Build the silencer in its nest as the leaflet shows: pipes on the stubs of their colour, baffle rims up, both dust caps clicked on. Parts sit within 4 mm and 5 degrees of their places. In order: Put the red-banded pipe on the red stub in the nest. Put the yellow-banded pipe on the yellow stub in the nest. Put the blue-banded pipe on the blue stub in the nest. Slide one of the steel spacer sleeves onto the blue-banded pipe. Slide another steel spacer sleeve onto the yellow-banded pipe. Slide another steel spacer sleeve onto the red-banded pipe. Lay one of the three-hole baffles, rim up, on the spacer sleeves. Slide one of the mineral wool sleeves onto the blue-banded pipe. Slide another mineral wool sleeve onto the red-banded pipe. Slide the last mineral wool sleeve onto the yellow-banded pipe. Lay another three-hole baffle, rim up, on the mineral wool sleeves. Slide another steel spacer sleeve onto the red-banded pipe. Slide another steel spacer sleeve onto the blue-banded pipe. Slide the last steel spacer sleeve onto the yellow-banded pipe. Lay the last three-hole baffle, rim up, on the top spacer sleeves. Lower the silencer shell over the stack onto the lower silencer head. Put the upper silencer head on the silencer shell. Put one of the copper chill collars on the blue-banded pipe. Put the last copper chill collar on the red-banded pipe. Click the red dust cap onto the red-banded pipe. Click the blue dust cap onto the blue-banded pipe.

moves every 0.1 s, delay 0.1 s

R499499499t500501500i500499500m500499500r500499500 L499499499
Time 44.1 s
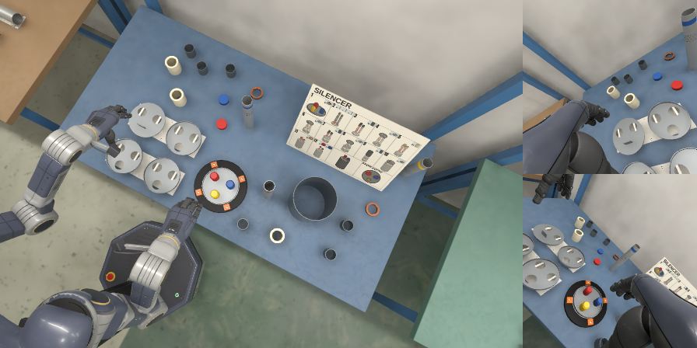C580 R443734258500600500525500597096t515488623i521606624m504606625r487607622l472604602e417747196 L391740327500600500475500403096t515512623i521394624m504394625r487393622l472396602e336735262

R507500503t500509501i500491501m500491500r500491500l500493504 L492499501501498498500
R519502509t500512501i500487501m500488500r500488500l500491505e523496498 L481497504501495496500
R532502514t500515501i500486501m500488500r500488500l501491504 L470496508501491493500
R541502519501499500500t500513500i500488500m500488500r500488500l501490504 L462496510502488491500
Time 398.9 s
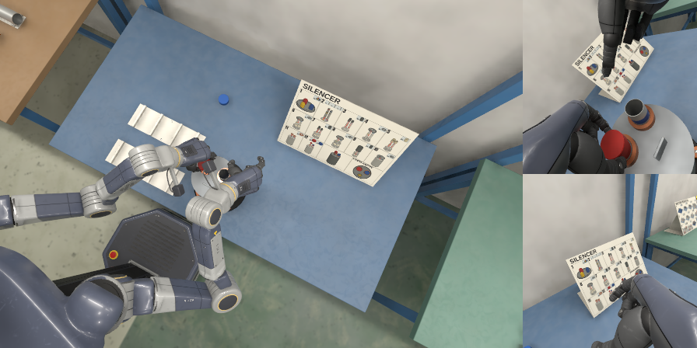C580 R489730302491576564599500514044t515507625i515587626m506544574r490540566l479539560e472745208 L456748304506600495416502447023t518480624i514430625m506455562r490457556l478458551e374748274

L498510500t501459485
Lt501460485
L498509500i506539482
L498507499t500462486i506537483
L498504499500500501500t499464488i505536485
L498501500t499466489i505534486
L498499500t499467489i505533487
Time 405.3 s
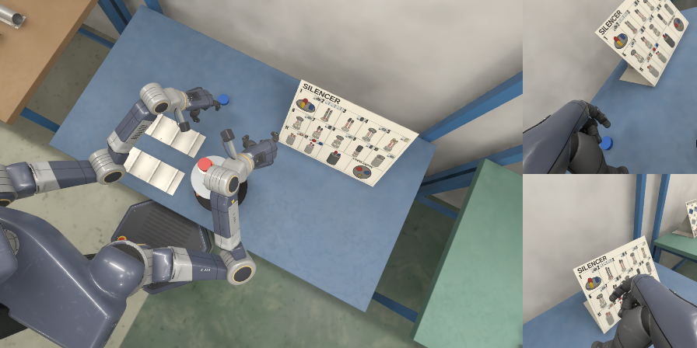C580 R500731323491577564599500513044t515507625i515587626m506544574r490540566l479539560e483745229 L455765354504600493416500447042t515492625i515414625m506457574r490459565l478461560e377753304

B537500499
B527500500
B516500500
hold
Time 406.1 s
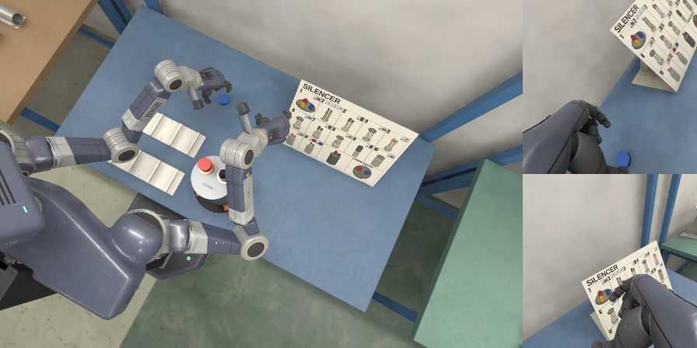C580 R508730337492576564599500513044t515507625i515587626m506544574r490540566l479539560e491745244 L463764368504600494415500447042t515492625i515414625m506457574r490459565l478461560e385754319

hold
hold
hold
hold
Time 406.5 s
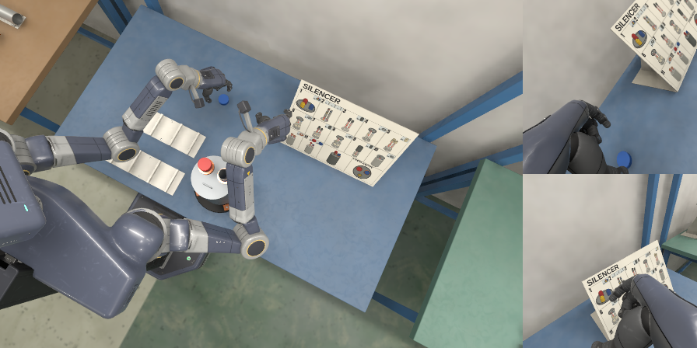C580 R509730339491576564599500513044t515507625i515587626m506544574r490540566l479539560e491745245 L463764369504600493415500447042t515492625i515414625m506457574r490459565l478461560e385754320

hold
L497509506
L495520512500499500500
L495529515
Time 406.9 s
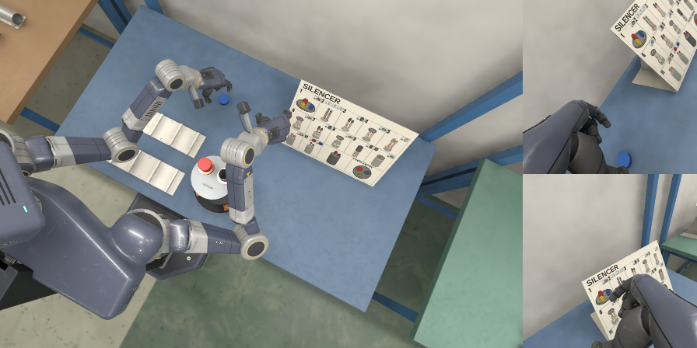C580 R509730338491576564599500513044t515507625i515587626m506544574r490540566l479539560e491745244 L463766370504600494415500447042t515492625i515414625m506457574r490459565l478461560e385754320

L495535517
L495538519500500499500
L496538519
L496536517
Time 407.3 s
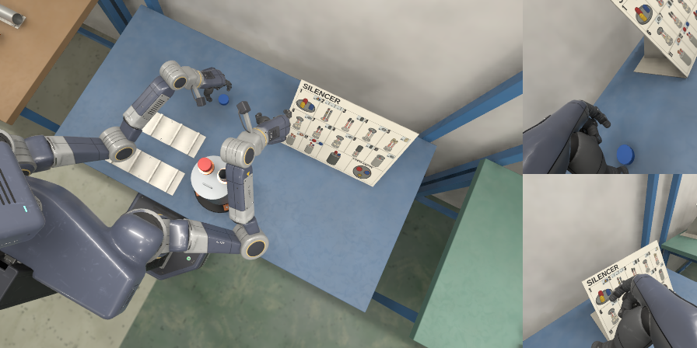C580 R509730338491576564599500513044t515507625i515587626m506544574r490540566l479539560e491745244 L461781378504600493416500446042t515492625i515414625m506457574r490459565l478461560e381757321

L496533516500500500500
L497525512
L498516509
L498508504
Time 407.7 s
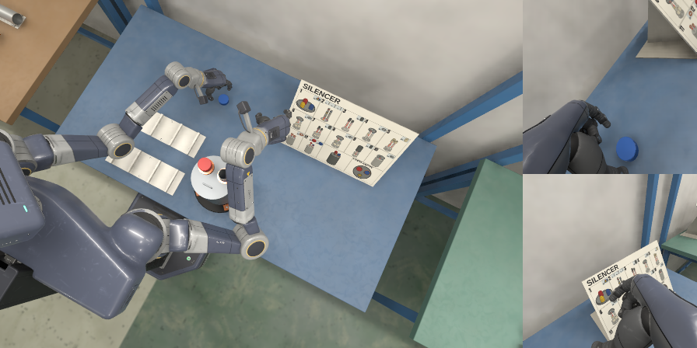C580 R509730338491576564599500513044t515507625i515587626m506544574r490540566l479539560e491745244 L460796385504600493416499446042t515492625i515414625m506457574r490459565l478461560e379757324

hold
hold
hold
L500509499
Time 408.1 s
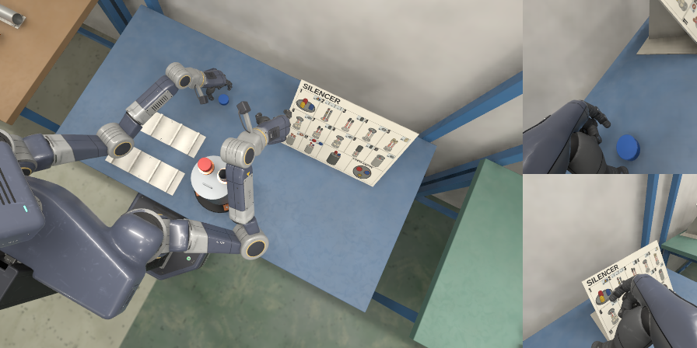C580 R509730338491576564599500513044t515507625i515587626m506544574r490540566l479539560e491745244 L460798386504600493416500446042t515492625i515414625m506457574r490459565l478461560e379757324

L501518498
L501521498
L500520498500500499500
L499516498
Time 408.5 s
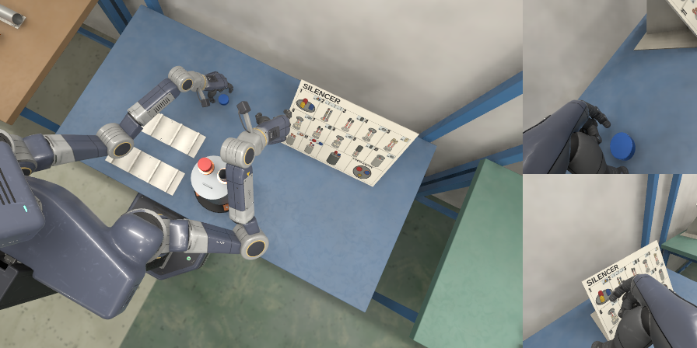C580 R509730338491576564599500513044t515507625i515587626m506544574r490540566l479539560e491745244 L461805385504600493416500446042t515492625i515414625m506457574r490459565l478461560e379757324

L499512498
L499506499
hold
hold
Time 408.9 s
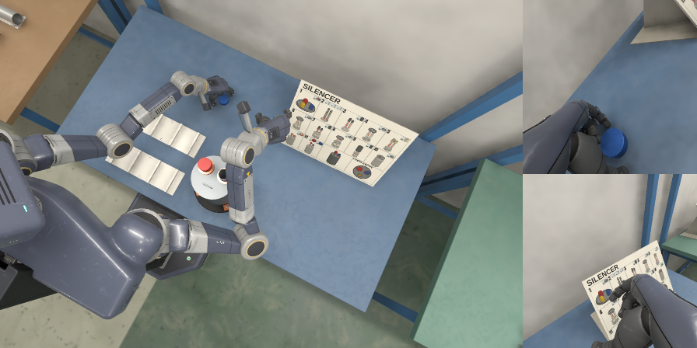C580 R509730338491576564599500513044t515507625i515587626m506544574r490540566l479539560e491745244 L461810385505600493416500446042t515493624i515414625m506457574r490459565l478461560e378758324

Lt500496500i500504500
Lt500488500i500512500
Li500512500
Lt500490500i500512500
Lt500491500i500505500
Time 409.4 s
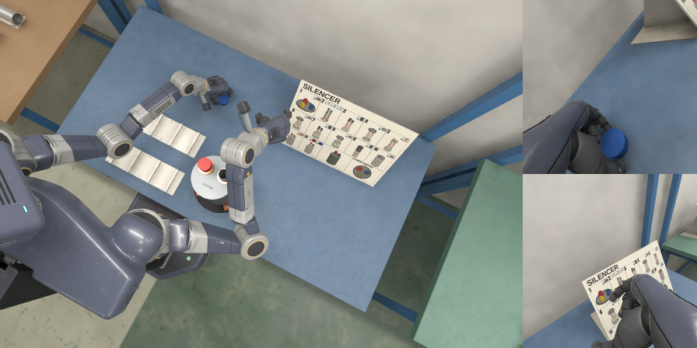C580 R509730338491576564599500513044t515507625i515587626m506544574r490540566l479539560e491745244 L461810385505600493416500446027t515483625i515425625m506457574r490459565l478461560e378758324

Lt500496500
Lt501487497i502515496m500500499r500500499l501500499
Lt503473492i504530490m500500497r500500497l501500497
Lt504461485i506540482
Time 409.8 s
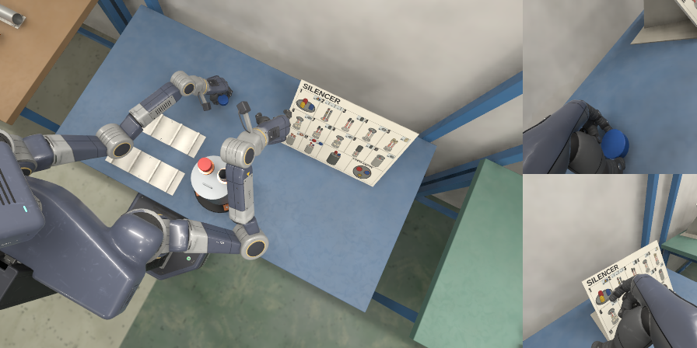C580 R509730338491576564599500513044t515507625i515587626m506544574r490540566l479539560e491745244 L461810385505600493416500446023t515481624i515428625m506457574r490459565l479461559e378758324

Li506538484m500500497r500500497l501500497
Lt503466489i505534487m500500497r500500497l501500498
Lt502475493i503527492m500500497l500500498
Lt501483496i502520495m500500497r500500497l500500498
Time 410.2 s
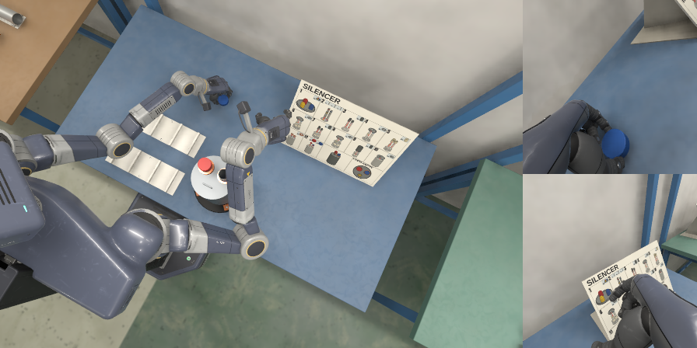C580 R509730338491576564599500513044t515507625i515587626m506544574r490540566l479539560e491745244 L461810385505600493416500446021t515479624i515429625m506457569r491459561l480461556e378758324

R500499498 L499497499t501484497i502518496m500500497l500500498
R506499492500504500500 L499486498t501485497i503517496m500500497r499499497l500499498
R514499484500509500500 L500473495500501500500t501485497i503516496m500500497l500499498
R522499476500512500500 L501466483500506500500t501484497m500500497
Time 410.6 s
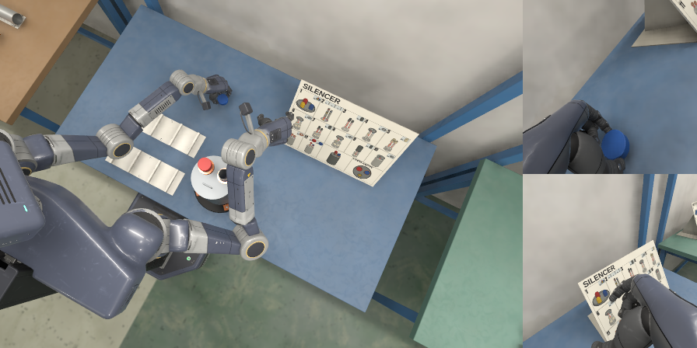C580 R511730336494576564600500509044t515507625i515587626m506544574r490540566l479539560e491745244 L461806384505600493416500446023t515481624i515430625m507456566r490459558l479460553e378758324

R527499471500514500500e499500487 L502464471500512500500t502481496i503518495m500499498r500499498l500499499
R528499471500515500500e500499487 L503464463500515500500t502476494i503523493l500499499
R526498474500514499500e499499490 L504464461499515500500t503471492i504527491m500499499r500499499
R519498480500510499500 L504465461499515500500t503467490i504531489r500499499l500499499
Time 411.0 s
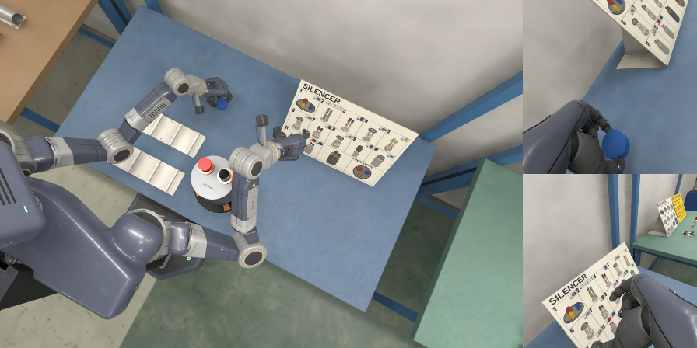C580 R524730324508576564599500488044t515507625i515587626m506544574r490540566l479539560e490746238 L463791371504600493407501462023t515481624i515430625m507456563r490458556l478459551e378760320

R513499486500507500500 L504465461499516500500t504464488i505534486
R506500493500504500500 L504465461499516501500t504460485i506538483
L504464461500516501500i507538483
L504464460500516500500t504462486i507537484e514491495
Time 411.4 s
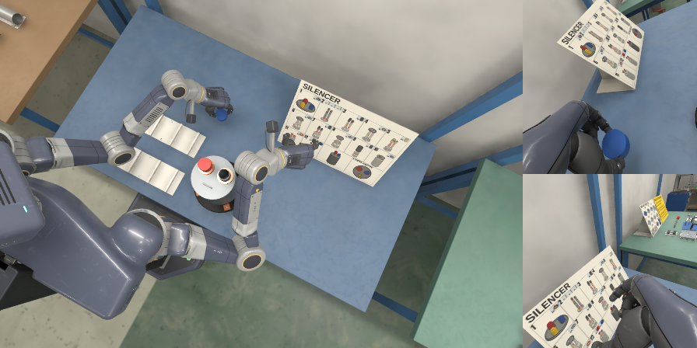C580 R529730319514576563598500479044t515507625i515587626m506544574r490540566l479539560e489746236 L465775354501600492401500485022t515480624i516430625m507455563r490457555l478458551e380759318

L503464460499515500500t504465488i505535486
L503464461499515500500t503467489i505533487
L504464461500516500500t502471492i505529490
L504464461499516500500t502475493i504525492
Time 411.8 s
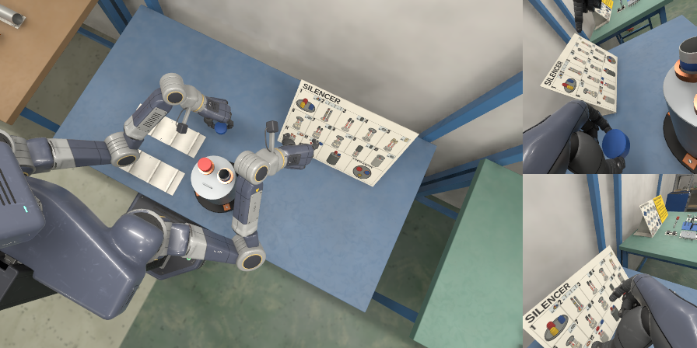C580 R529730319514576563598500479044t515507625i515587626m506544574r490540566l479539560e489746236 L466760337500600492400500508022t515480624i517430625m507455563r490457555l478458551e386755316

L503465461499515500500t502476494i502525492
L503466460500515500500t502476494i503524493
L504467459500516500500t502478495i502522494
L504474457499517500500t502484497i502516496
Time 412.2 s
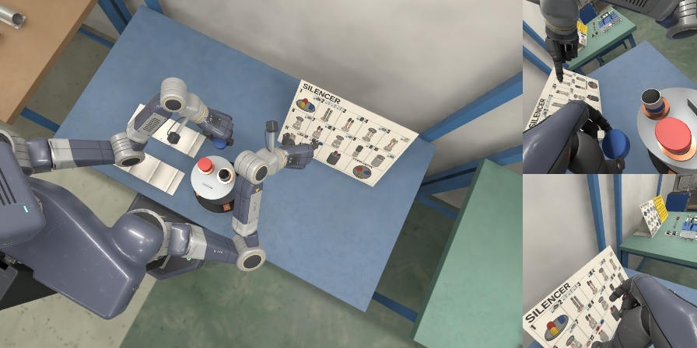C580 R529730319514576563598500479044t515507625i515587626m506544574r490540566l479539560e489746236 L469744319498600492405500532023t515480624i515430625m507455562r490457555l478458551e394747314

L504482456499517500500t501487498i501513497
L504491457500516500500i501514497
L503499462500515500500t501483497i502517496
L501508475500510500500t501481496
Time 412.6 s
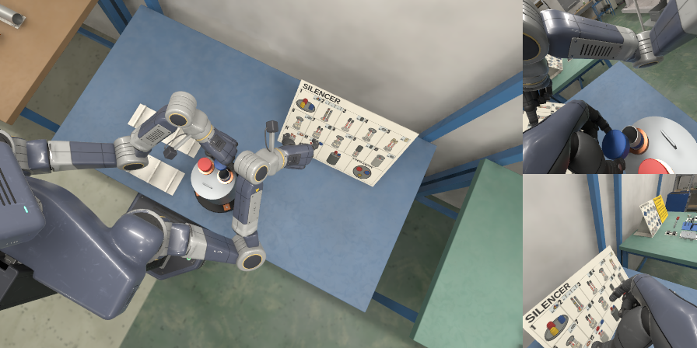C580 R529730319514576563598500479044t515507625i515587626m506544574r490540566l479539560e489746236 L471738300495600493416500555024t515481625i514430625m507455563r490457555l478458551e399740309

L499513489500504500500
L498509496
L499502499
Li503518495
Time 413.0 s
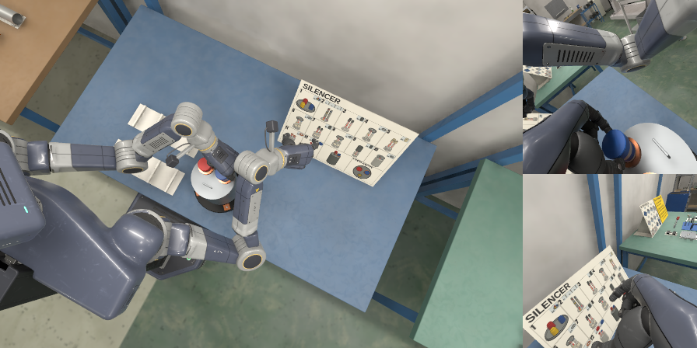C580 R529730319514576563598500479044t515507625i515587626m506544574r490540566l479539560e489746236 L471742295495600493420500560023t515481624i515430625m507455563r490457555l478458551e399742307

hold
L499500500
L500503500500500499500t502480496i502519495
L500506501
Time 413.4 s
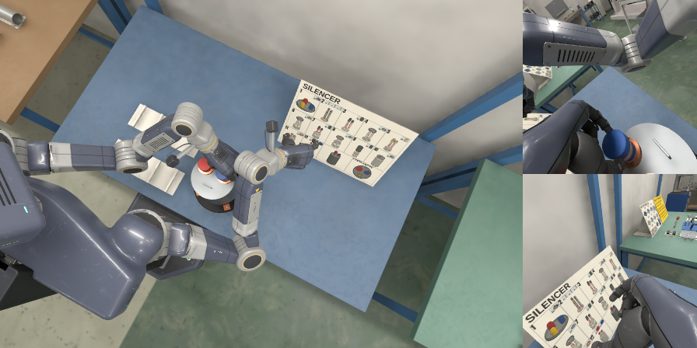C580 R529730319514576563598500479044t515507625i515587626m506544574r490540566l479539560e489746236 L471742295495600493420500560023t515481624i516430625m507455562r490457555l478458551e399742307

L500507500
L499507500
L498506499
L498506499500500499500
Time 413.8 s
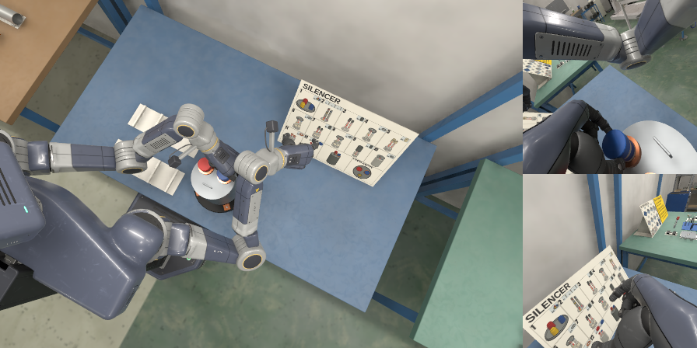C580 R529730319514576563598500479044t515507625i515587626m506544574r490540566l479539560e489746236 L472746296495600493420500560023t515481624i515430625m507455563r490457555l478458551e398744307

L499506499
L499506500
L498506500
L498507500t501478495i503520494
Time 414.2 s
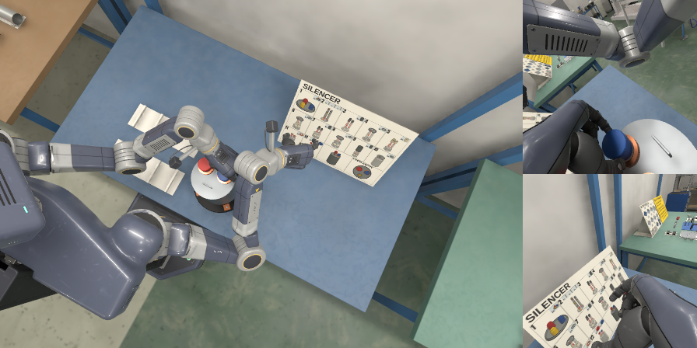C580 R529730319514576563598500479044t515507625i515587626m506544574r490540566l479539560e489746236 L472748295496600493420501560023t515481624i515430625m507455562r490457555l478458551e397745307

L499509500t502474493i504525492
L498511500t502469491i504529490
Lt503465489i505532488
Lt503462486i506535485
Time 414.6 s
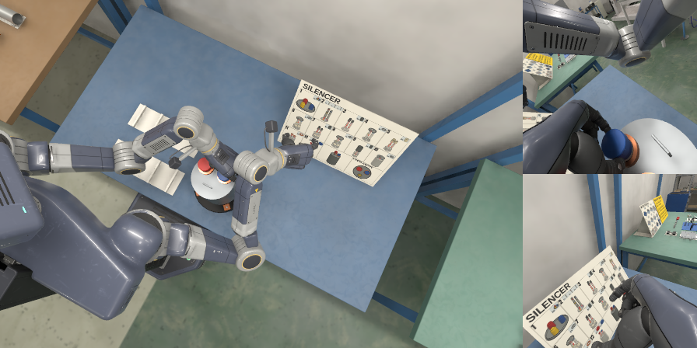C580 R529730319514576563598500479044t515507625i515587626m506544574r490540566l479539560e489746236 L472748296497600493420502560022t515480624i514431625m507455562r490457555l478458551e396746307

L499510500t504459484i507539482
Li507538483
L498509499t504462486
L498506499t504463487i505536484
L498504499t503465488i505534486
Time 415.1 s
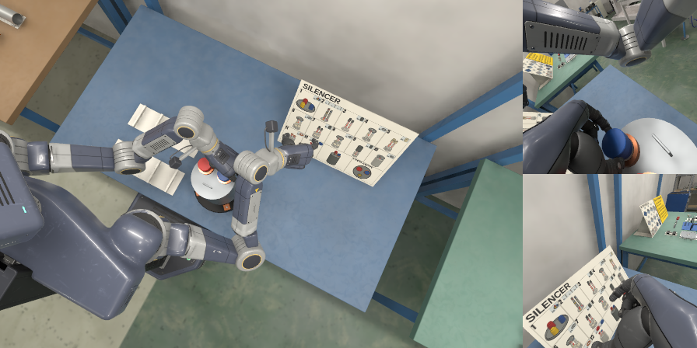C580 R529730319514576563598500479044t515507625i515587626m506544574r490540566l479539560e489746236 L472749296497600493420502560022t515480624i516431625m507455562r490457555l478458551e396746307

L498501499t503468490i504531488
L498498499t503471492i504528490
L497496499t503472492i500527490
L497494498t509462486i497537482e503496497
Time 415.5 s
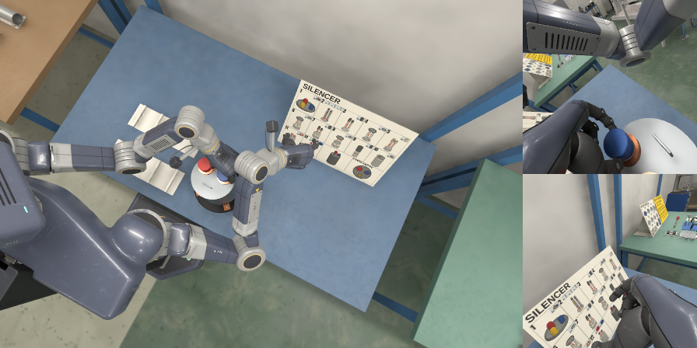C580 R530730319514576563598500479044t515507625i515587626m506544574r490540566l479539560e489746236 L472748296496600493420501560021t511479624i525431626m507455563r490457555l478458551e397745307

L498494499t509464488i501534485
hold
Lt505471492i504527491m500499498r499499499l500499499
Lt503476494i501522493
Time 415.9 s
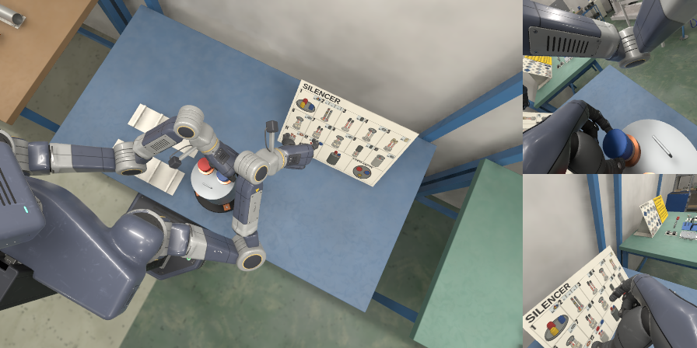C580 R529730319514576563598500479044t515507625i515587626m506544574r490540566l479539560e489746236 L472747296496600493420501560022t516480624i517431625m507455562r490457555l478458551e397745306

Li501524492m500499500r500499500
L498501499t503472492i502527491m500500501l501501501
L498503500i504526491
L498502500
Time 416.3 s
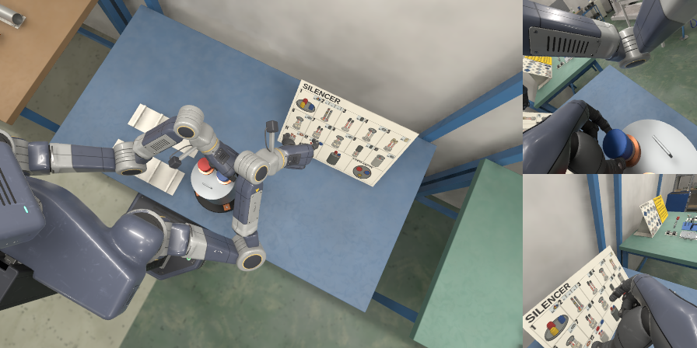C580 R529730319514576563598500479044t515507625i515587626m506544574r490540566l479539560e489746236 L472747295496600493420501560023t516481624i515431625m507454562r490456555l478457550e397745306

Lt503470491i504528490
Lt503468490i503530488
Lt503466489i504532487
Lt502470491i505528490
